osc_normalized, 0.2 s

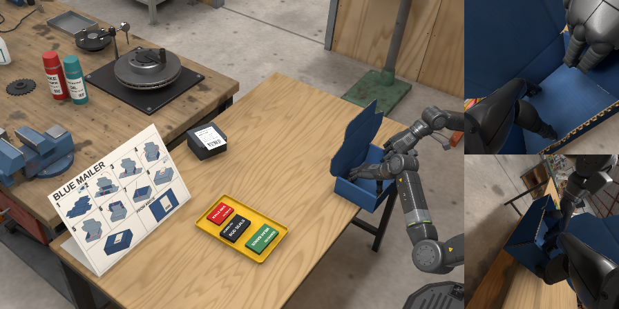R 518 -100 846, 46 3 -89, 14 98 11, 15, tips 15 33 123, 23 64 124, 6 63 124, -10 41 58, -21 41 52. L 530 42 815, 2 -1 -100, -98 18 -2, 95, tips 15 8 124, 21 -103 125, 4 -101 124, -12 -101 121, -28 -101 104. Base. Camera 208 1316 2093, 43 -60 -68, -81 -59 0

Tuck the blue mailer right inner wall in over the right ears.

[-0.003, -0.015, 0.005, 0.109, -0.009, -0.002, 0.99, 0.000, 0.000, 0.000, 0.000, 0.000, 0.000, 0.000, 0.000, 0.000, 0.000, 0.004, -0.012, 0.000, 0.000, 0.000, 0.000, 0.000, 0.000, 0.000, 0.000, 0.000, -0.89, 0.000, -0.015, 0.006, 0.000, 0.006, -0.001, 0.000, 0.000, 0.000, 0.000, 0.000, 0.000, 0.000, 0.000, 0.000, 0.000, 0.000, 0.001]
